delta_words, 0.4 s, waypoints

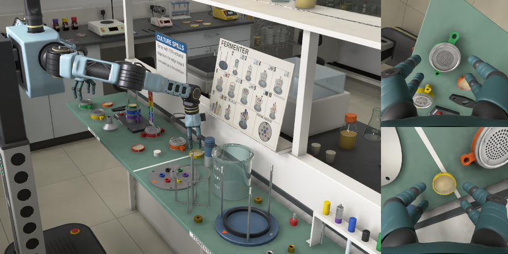R 16 857 1783, 9 100 0, -2 0 100, 60, tips 18 -38 131, 19 38 131, -19 38 131, -19 -38 131. L -568 851 2359, 0 100 0, 53 0 85, 78, tips 19 47 131, 19 -47 131, -19 -47 131, -19 47 131. Base. Camera 925, 0 41 91, 100 0 0

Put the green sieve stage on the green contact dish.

R right 0 open 1t500500500i500501500m500501500r500500500 L right 1 down 49 away 2 close 1t500500500i500499500m500500500r500501500 B500500500
